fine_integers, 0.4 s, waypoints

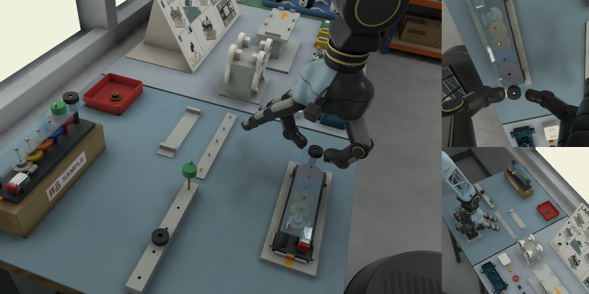R 532 57 66, 0 0 -100, 93 -37 0, 33, tips 0 -29 158, 30 124 157, 0 27 160, -30 125 157. Camera 595 589 502, 15 -74 -66, -96 -26 8
53204,5736,6606,26005,17568,-35,3305,0,-2930,15767,3034,12417,15725,0,2705,16014,-3034,12453,15699

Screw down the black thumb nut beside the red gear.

53174,5874,6631,16175,26858,-1,2388,0,-2326,15769,3034,12446,15699,0,2205,16014,-3034,12447,15705
